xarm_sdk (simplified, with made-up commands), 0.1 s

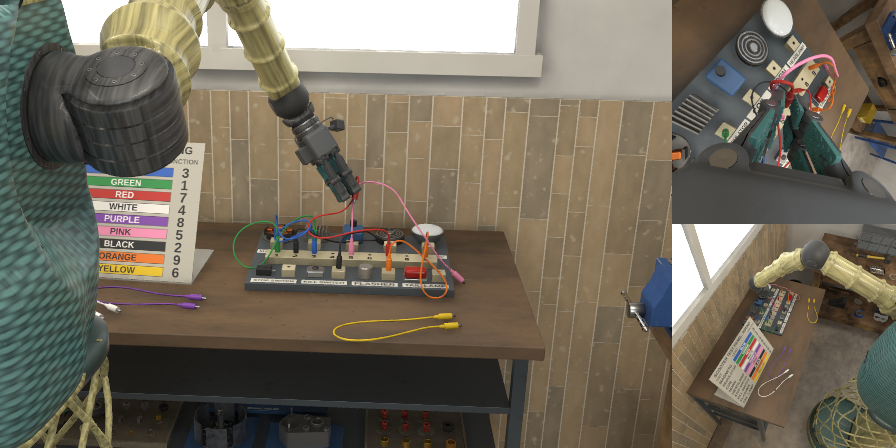R 887 -358 169, -4 -56 -83, -82 -45 34, 10. Base. Camera -932 -658 775, 92 16 -35, 18 -98 2
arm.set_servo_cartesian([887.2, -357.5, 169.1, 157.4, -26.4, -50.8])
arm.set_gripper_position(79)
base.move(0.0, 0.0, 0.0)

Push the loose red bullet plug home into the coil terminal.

arm.set_servo_cartesian([898.0, -348.3, 141.7, 166.0, -31.0, -50.9])
arm.set_gripper_position(0)
